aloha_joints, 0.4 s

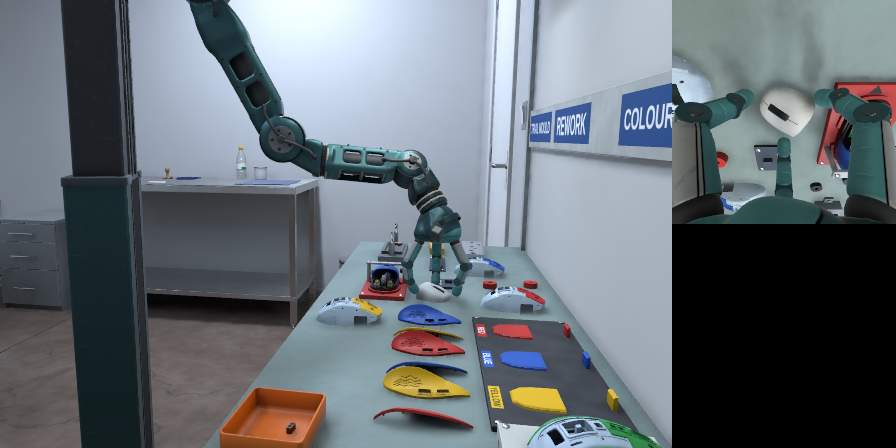R joints 12 20 64 -31 -57 -128, 521 -144 30, 0 0 -100, -59 81 0, 76, tips 0 -46 153, 40 23 153, -40 23 152. Torso joints 794. Base. Camera 75 -1167 325, 22 96 -15, 97 -23 0
[0.214, 0.357, 1.118, -0.538, -0.987, -2.230, 0.51, 0.000, -0.046, 0.153, 0.040, 0.023, 0.153, -0.040, 0.023, 0.152, 0.794, 0.000, 0.000, 0.000]

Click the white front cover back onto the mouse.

[0.214, 0.365, 1.050, -0.561, -0.933, -2.189, 0.51, 0.000, -0.047, 0.153, 0.040, 0.024, 0.153, -0.039, 0.023, 0.152, 0.794, 0.000, 0.000, 0.000]
